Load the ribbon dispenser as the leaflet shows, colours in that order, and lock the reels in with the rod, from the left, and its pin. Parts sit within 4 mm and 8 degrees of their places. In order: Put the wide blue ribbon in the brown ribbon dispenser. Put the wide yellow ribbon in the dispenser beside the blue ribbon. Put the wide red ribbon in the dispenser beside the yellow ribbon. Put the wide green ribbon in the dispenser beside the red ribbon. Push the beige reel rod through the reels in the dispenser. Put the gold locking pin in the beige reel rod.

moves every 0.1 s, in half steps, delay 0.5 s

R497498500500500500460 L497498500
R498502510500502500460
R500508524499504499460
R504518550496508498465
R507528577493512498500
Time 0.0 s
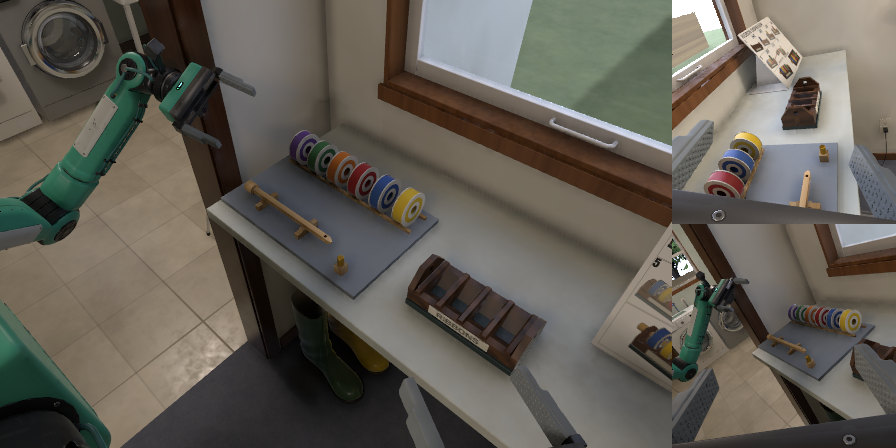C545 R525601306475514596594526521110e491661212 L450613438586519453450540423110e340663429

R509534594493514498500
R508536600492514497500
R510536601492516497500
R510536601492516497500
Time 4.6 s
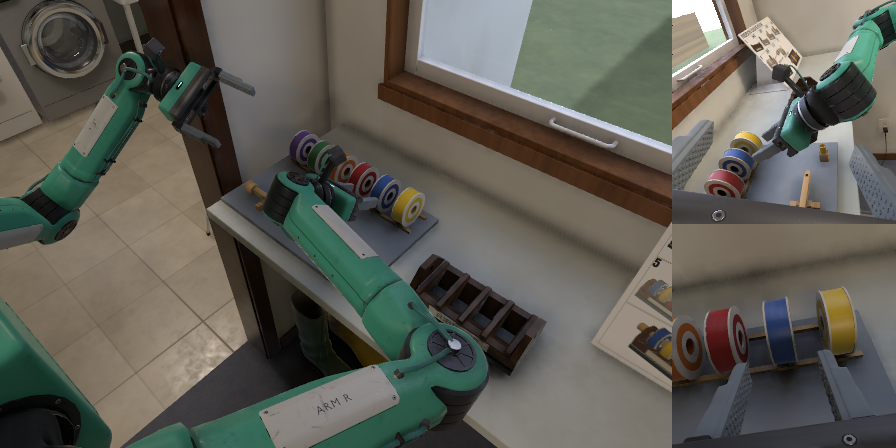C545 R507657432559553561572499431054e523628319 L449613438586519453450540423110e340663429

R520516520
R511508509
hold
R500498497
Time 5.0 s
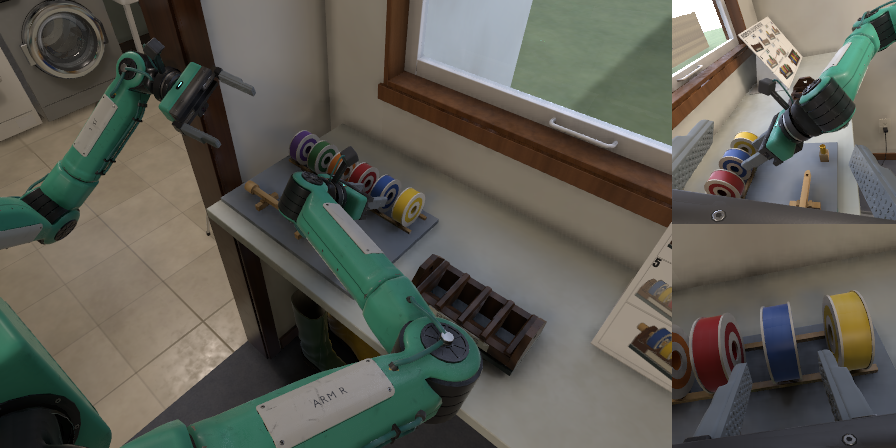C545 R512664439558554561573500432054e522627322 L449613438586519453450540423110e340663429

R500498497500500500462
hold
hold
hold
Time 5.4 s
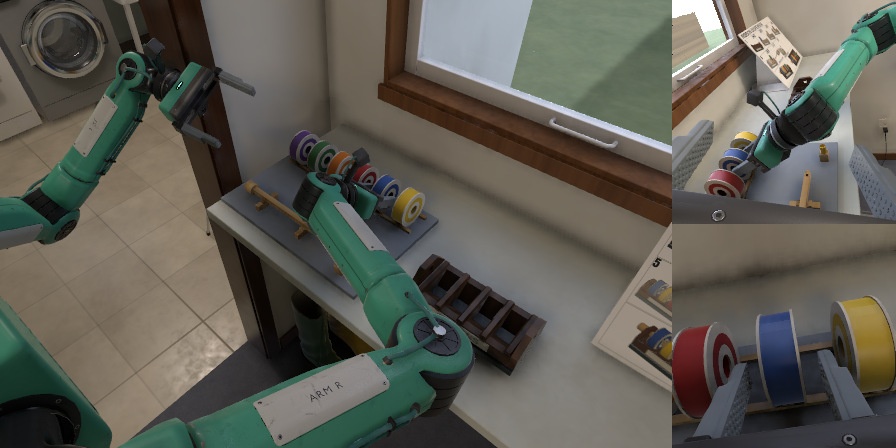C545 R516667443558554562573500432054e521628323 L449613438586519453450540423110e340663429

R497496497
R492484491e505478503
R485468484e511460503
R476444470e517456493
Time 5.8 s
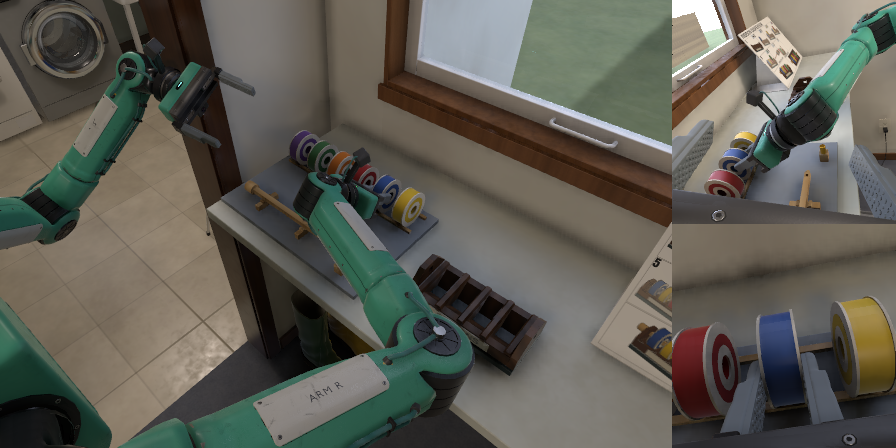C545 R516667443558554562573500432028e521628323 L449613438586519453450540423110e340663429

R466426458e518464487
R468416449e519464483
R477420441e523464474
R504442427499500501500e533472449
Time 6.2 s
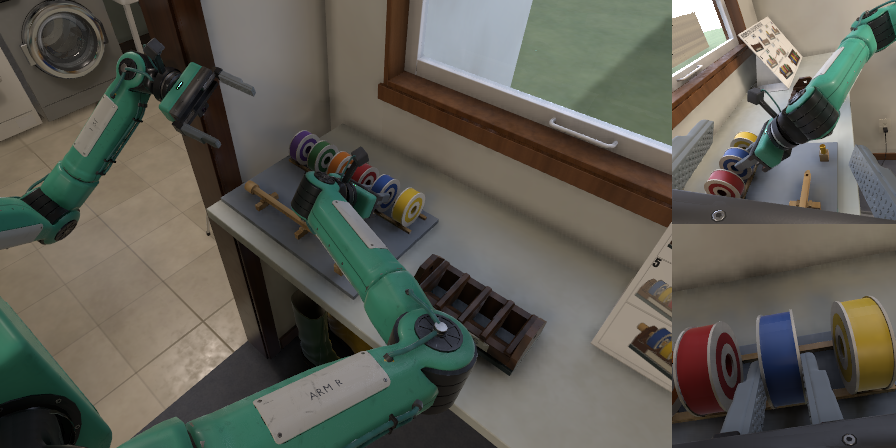C545 R515664442558553562573500432028e522624323 L449613438586519453450540423110e340663429

R533466414497500503500e540482424
R554484407e541490407
R562490407497500503500e537494400
R562496407e531494397
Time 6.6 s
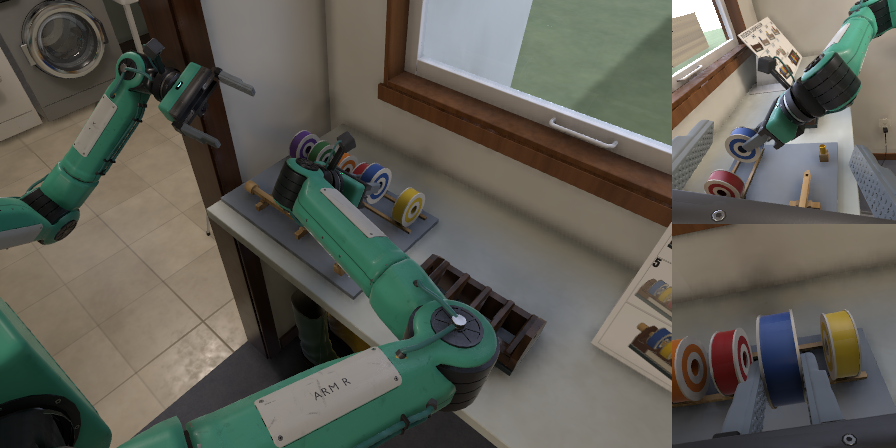C545 R508648432558554562573500432028e527616319 L449613438586518453450540423110e340663429

R561496409497502503500e527488395
R561496409e520488394
R562496410497500503500e513490392
R559500413497500503500e508488394
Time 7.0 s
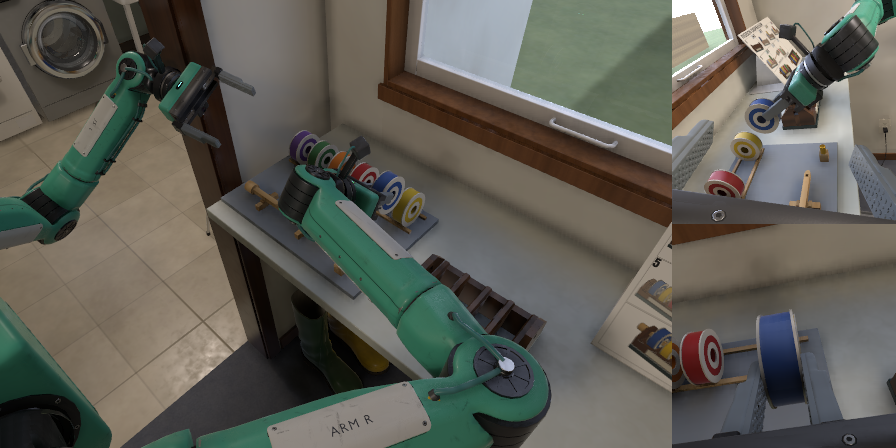C545 R517644414556556561573500432028e535613300 L450613438586519453450540423110e340662429

R551506419497500503500
R534516445
R517524474
R505518490
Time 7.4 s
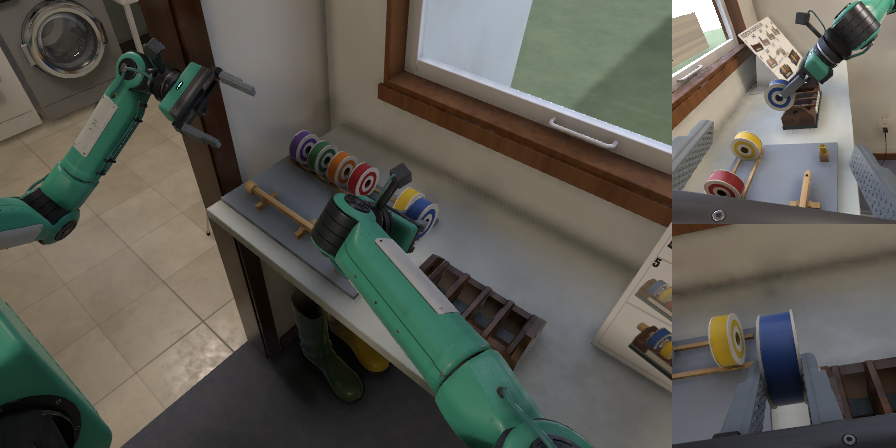C545 R530643395556558560573500432028e539610277 L450613438586519453450540423110e340662429

R500506497
hold
hold
hold
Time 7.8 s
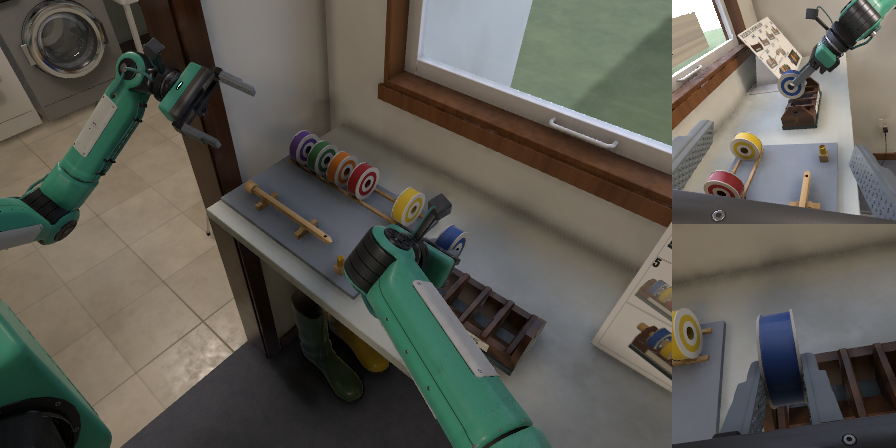C545 R538646383555559559573500432028e539610262 L450613438586519453450540423110e340663429

hold
R497498500
R496496501
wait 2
R499498499
R499500499
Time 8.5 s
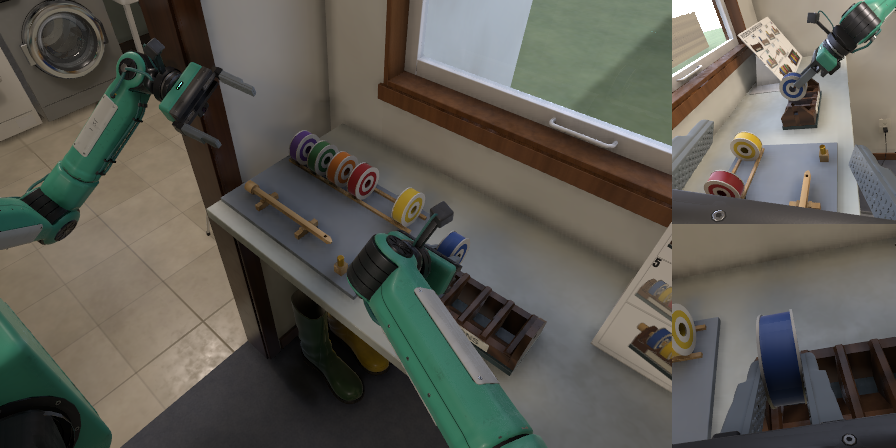C545 R539648382555559559573500432028e539610262 L450613438586519453450540423110e340663429

R499512499
R497526497
R497538497
R497546497
R497546500e498516507
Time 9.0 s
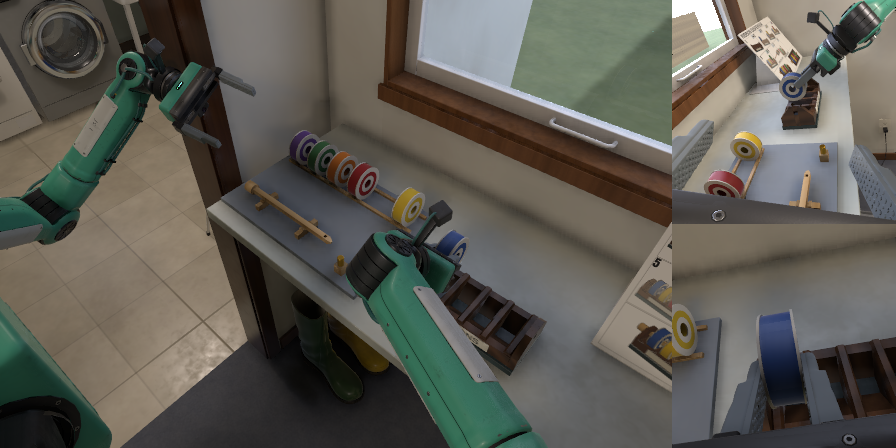C545 R538647383555559559573500432028e539610262 L450613438586519453450540423110e340663429

R497540500
R499532499500502500500
R497528497
R497514497
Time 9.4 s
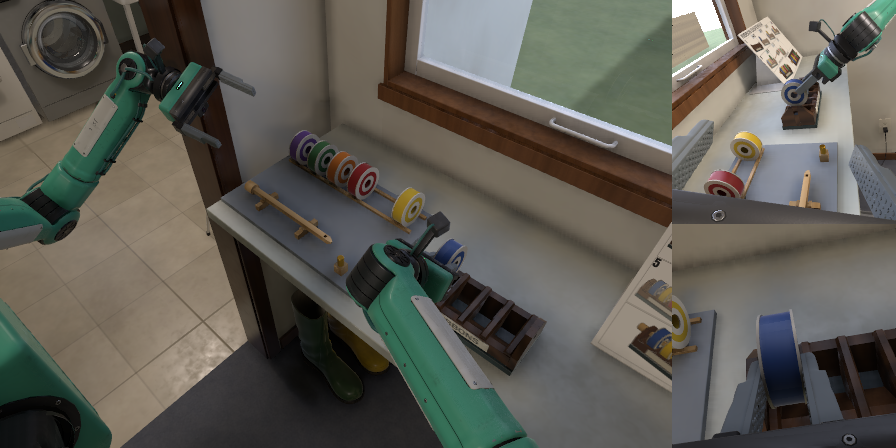C545 R538655382555559559573500432028e538614262 L450613438586519453450540423110e340663429

hold
R499498499
hold
R499498499500500500510
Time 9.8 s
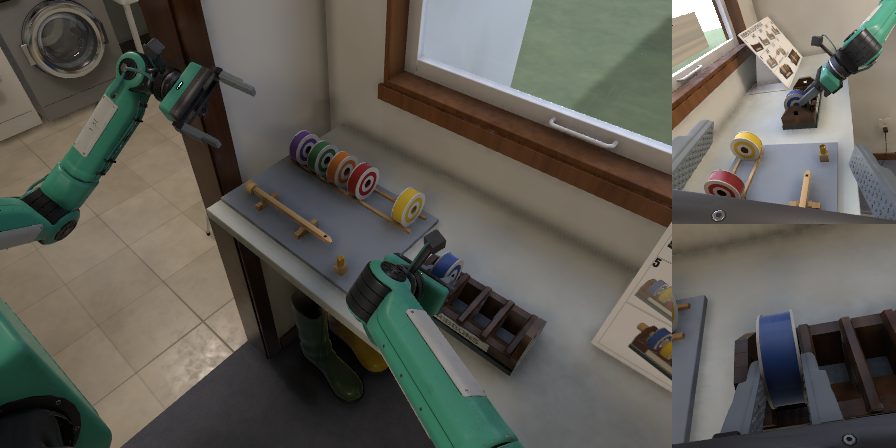C545 R538663383555559558572500431028e538617263 L450613438586519453450540423110e340663429

R499498499500500500506
R497498497
R491490490
R483480481
R466462468
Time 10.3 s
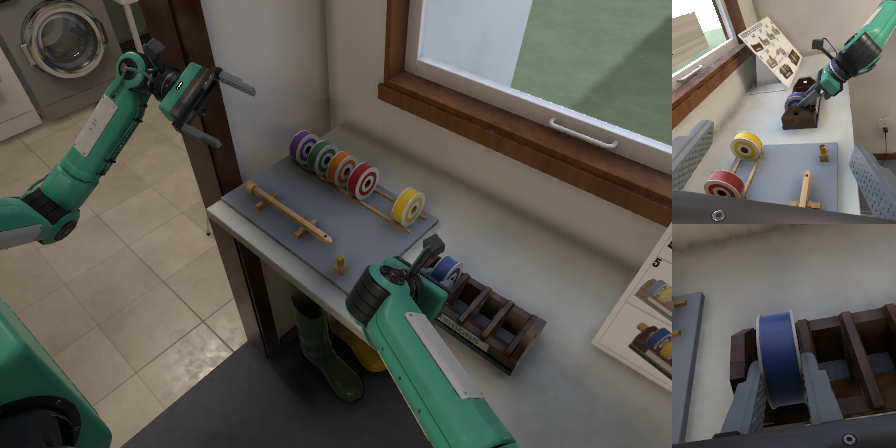C545 R538664383555559558572500431038e538617263 L450613438586519453450540423110e340663429

R452452465500500500521
R450458501499500501500e506486524
R458474549497500503500e507494571
R468488585497500503500e503506602
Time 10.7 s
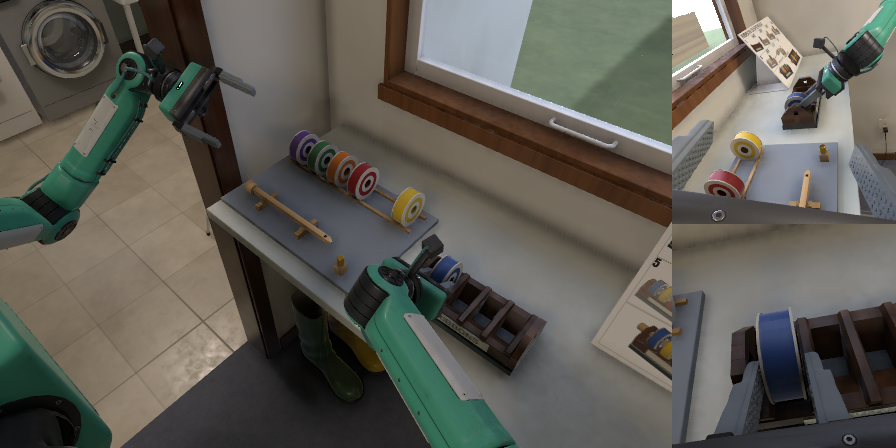C545 R536662381555559558572500431034e538617262 L450613438586519453450540423110e340663429

R476496596497500503500e497510607
R477500598497500503500e492504606
R478500595497500503500
R478498595497498503500
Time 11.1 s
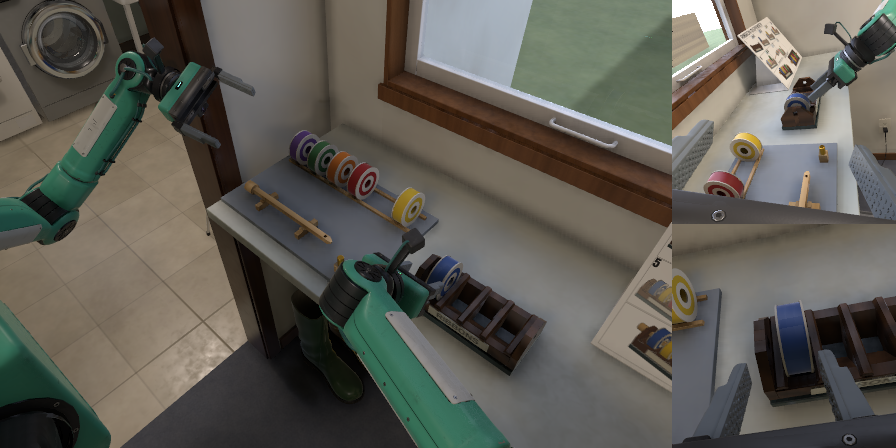C545 R527654381555560558573500431055e539614266 L449612437586519453450540423110e340662429

R479500594497498503500
R488508591497500503500
R495514582
R504518558
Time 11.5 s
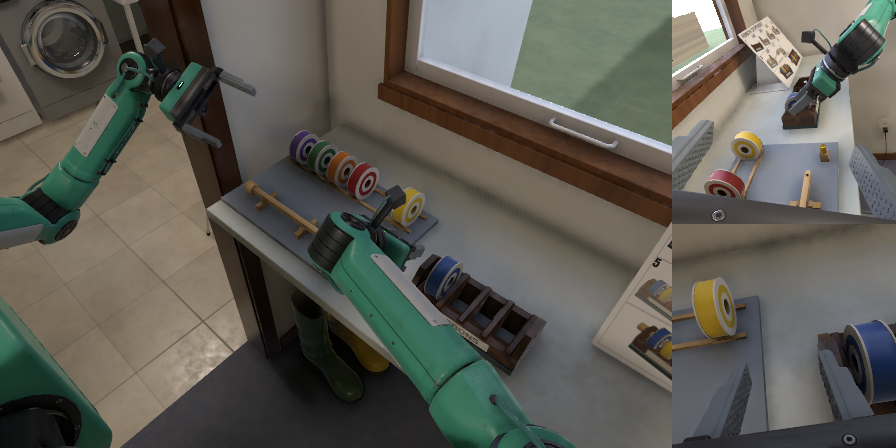C545 R523654402553563556572500431055e537615289 L450613438586519453450540423110e340662429

R511516530501500501500
R509510510
hold
hold
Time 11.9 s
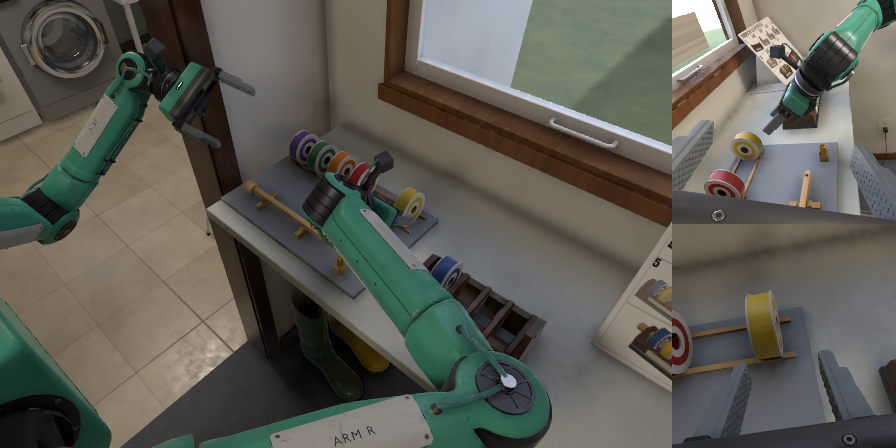C545 R520656422552566555573500431055e532617307 L450613438586519453450540423110e340662429

hold
hold
hold
R502498496
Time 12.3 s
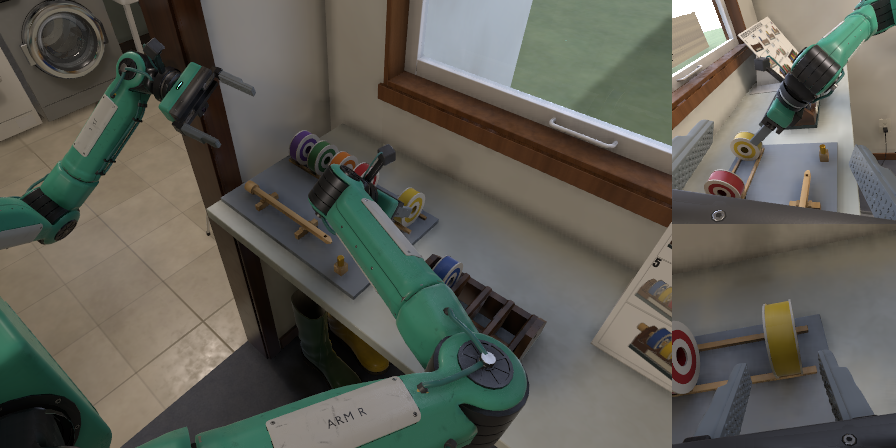C545 R522659426552566555573500431055e530619310 L449613438586519453450540423110e340662429

hold
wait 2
R505506503
R512514511e497500508
R519522518
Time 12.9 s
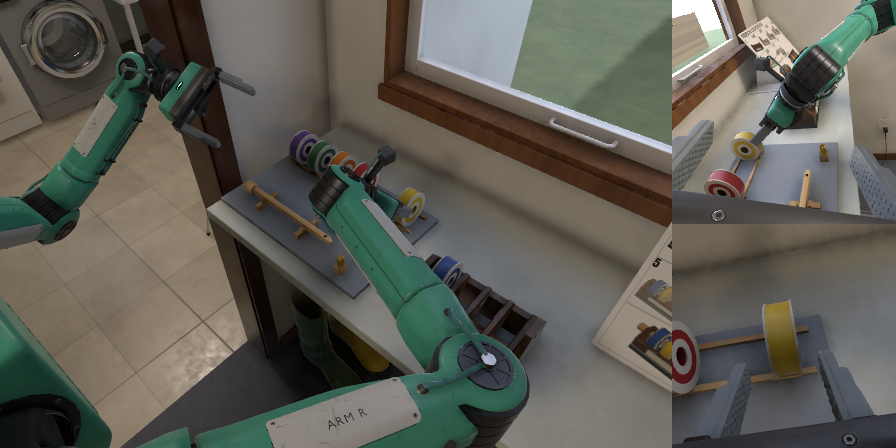C545 R522659426552566555573500431055e530619310 L449613438586519453450540423110e340662429

R521526524
R519526521
R516518515
R509508508 L499498496
R503502500
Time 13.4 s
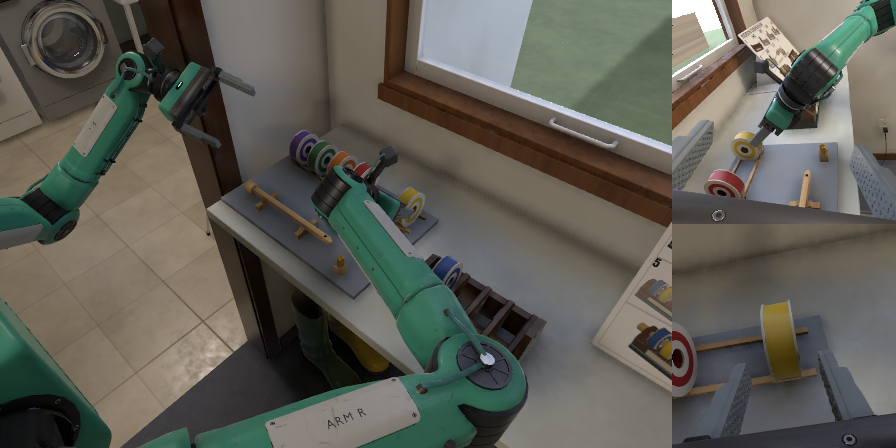C545 R524661428552566555573500431055e530619311 L449613438586519453450540423110e340663429

hold
R500498497500500500461
hold
hold
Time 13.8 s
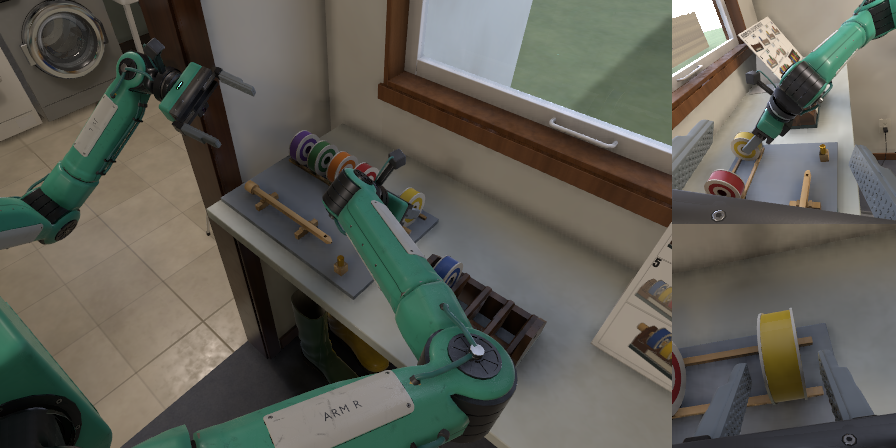C545 R528666432552566555573500431055e528621314 L450613438586519453450540423110e340663429

hold
R499496496
R492484491
R487470482
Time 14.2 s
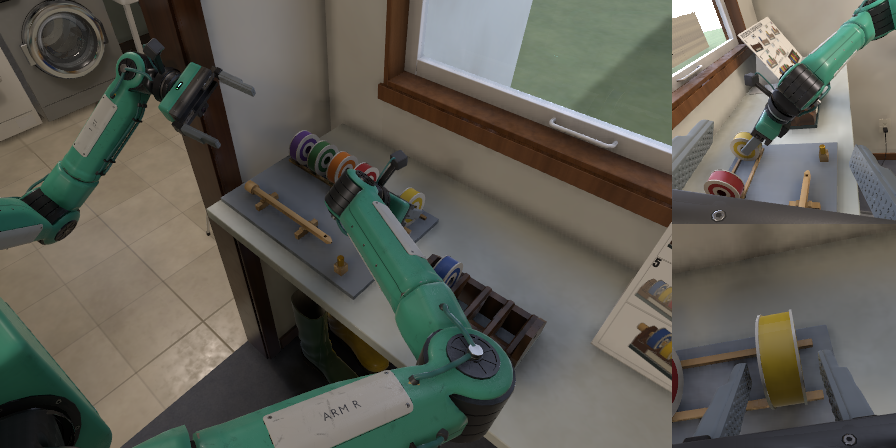C545 R528667432552566555573500431042e528621314 L449613438586519453450540423110e340663429

R481448466
R482434449
R498436432499500501500
R520448418e531468430
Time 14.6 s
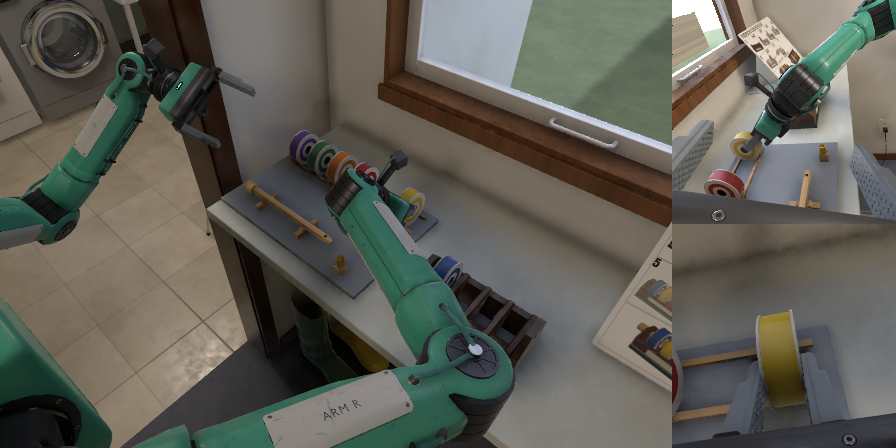C545 R528666432552566555573500431028e528621313 L449613438586519453450540423110e340663429

R536458409499500501500
R544466408497500503500
R545468409497500503500
R545466409497500503500
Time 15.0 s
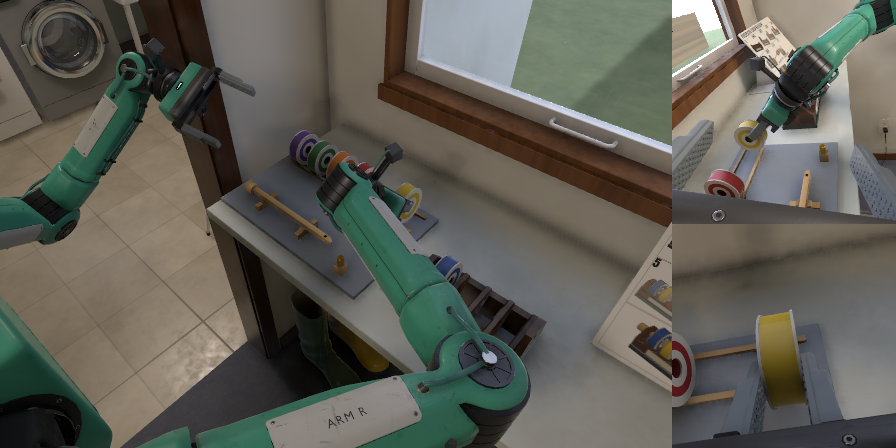C545 R524655424552566555573500432028e532616306 L449613438586519453450540423110e340663429

R544466408e511476404
R544468408497500503500e507472403
R542470409
R539480414497500503500
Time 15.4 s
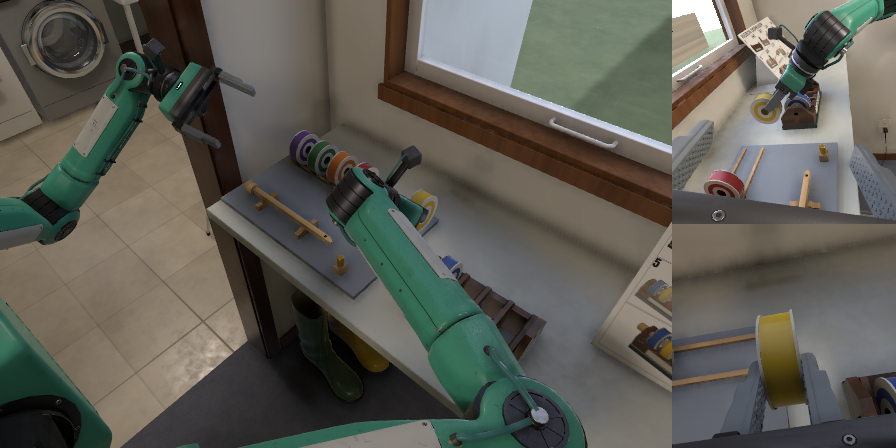C545 R532647406550567554573500432028e538611287 L450613438586519453450540423110e340663429

R529514437
R518546460
R507554483
R502538496
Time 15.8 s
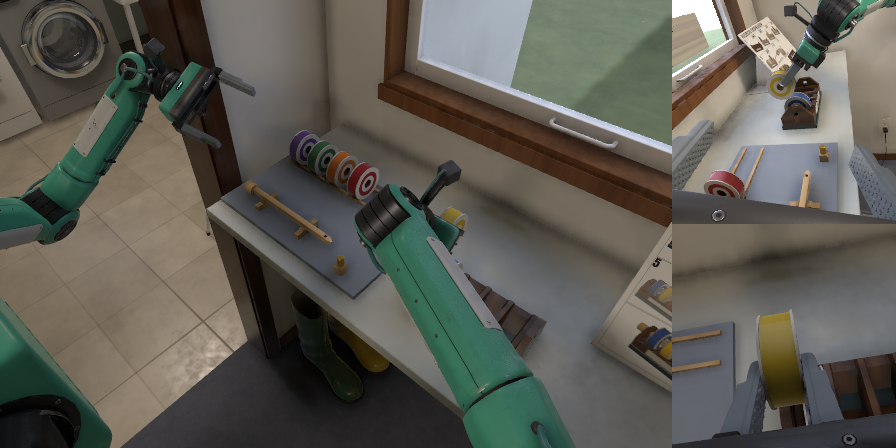C545 R541640387549569553573500432028e540606265 L450613438586519453450540423110e340663429

R499518499
hold
hold
R497498500
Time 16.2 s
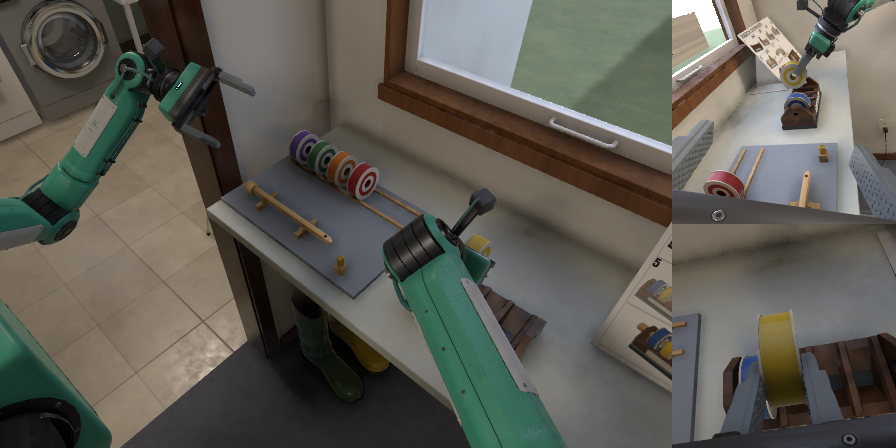C545 R547645375549570552573500432028e538608255 L450613438586519453450540423110e340663429

R497500500
R497510500
R499520499
R499532499e500506506
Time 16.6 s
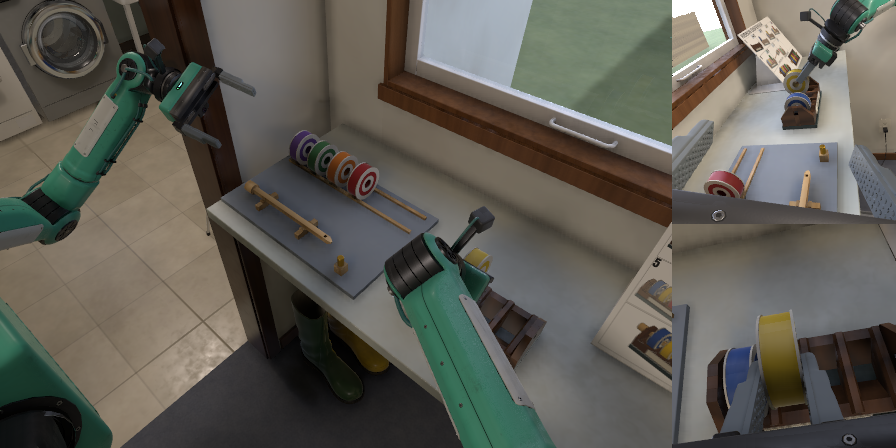C545 R547649375549570552573500432028e538609254 L450613438586519453450540423110e340663429

R499540499
R497540500
R497538500
R499530499
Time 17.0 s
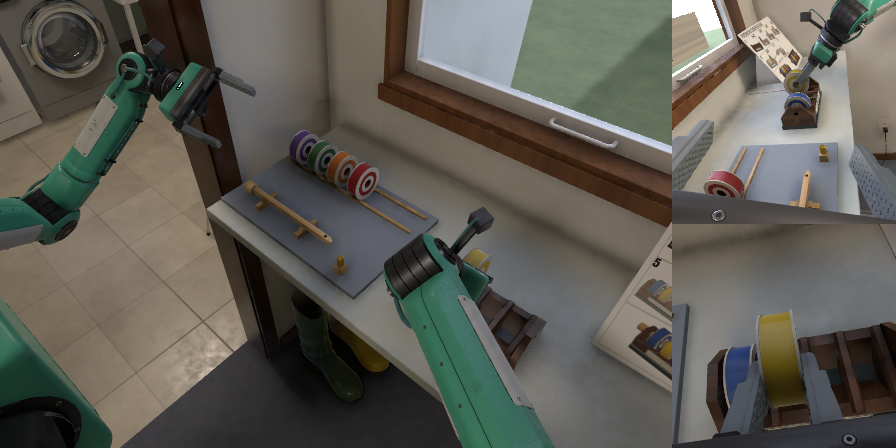C545 R547651375549570552573500432028e538610255 L450613438586519453450540423110e340663429

R499522499
R496512498
hold
hold
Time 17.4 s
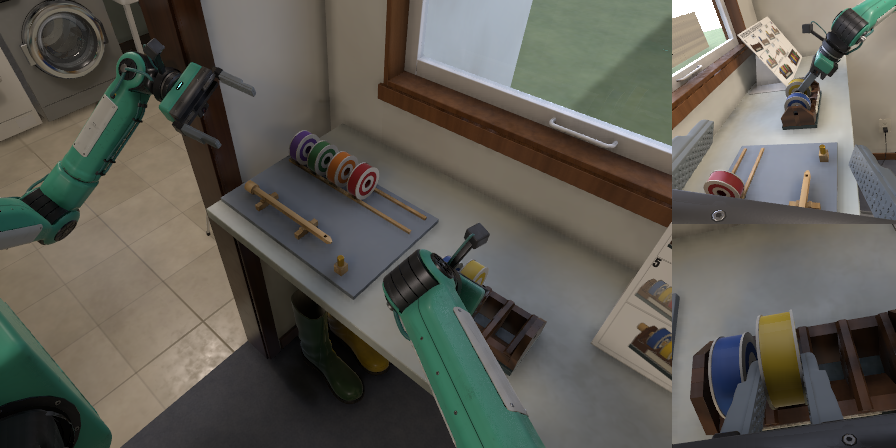C545 R547659375549570552573500432028e538612255 L450613438586519453450540423110e340663429

R499498499500500500510
R499498499500500500506
hold
hold
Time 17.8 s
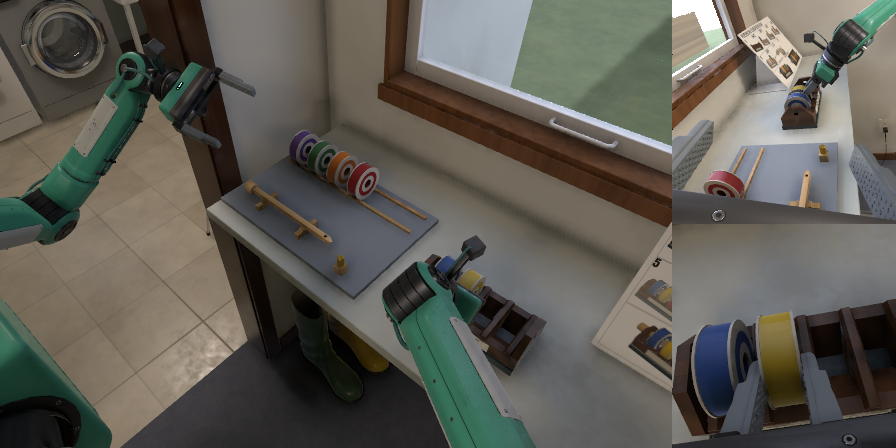C545 R547664375549570553573500432028e538614255 L450613438586519453450540423110e340663429

R496496498
R491488492
R481474482
R465454470
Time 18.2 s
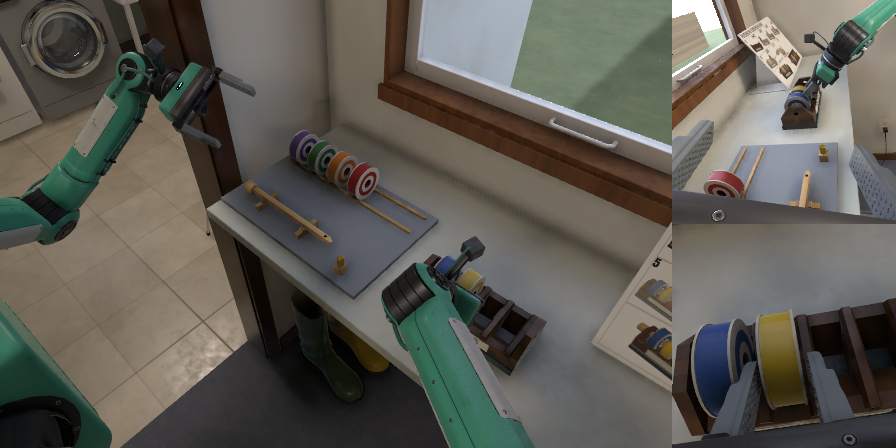C545 R547664375549570552573500432034e538614255 L450613438586519453450540423110e340663429

R451442466500500500520
R440452505e507486523
R439472552501500499500e513500574
R441492584e511514611
